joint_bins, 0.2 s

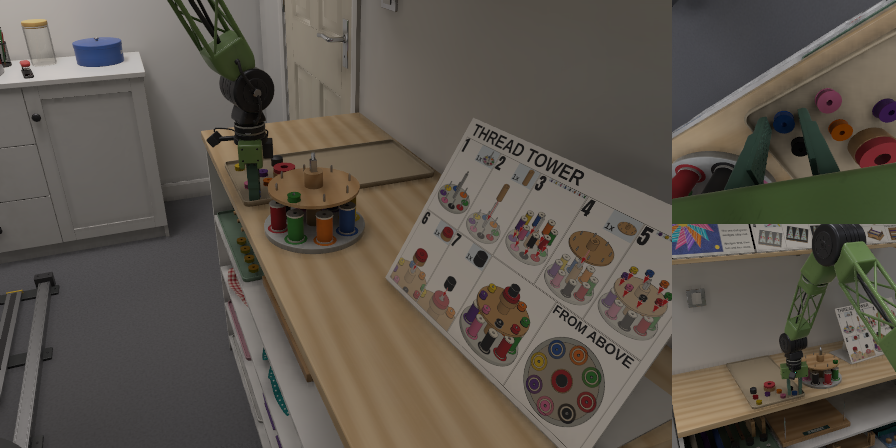R joints -8 42 111 0 27 25, 802 101 826, 0 0 -100, 30 95 0, 36. Torso joints 597. Base. Camera 535 -995 1369, 34 81 -48, 92 -39 0

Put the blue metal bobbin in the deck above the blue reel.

128 128 128 128 128 128 3 128 128 128 128
